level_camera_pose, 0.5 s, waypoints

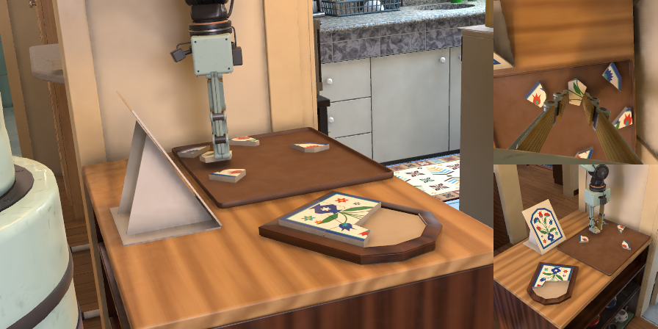R -85 389 1449, 1 100 1, -5 -1 100, 40. Camera 439, -2 29 96, 100 7 0
R479597612501600501495499600040

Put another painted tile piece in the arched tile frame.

R504589570500600500453500588025
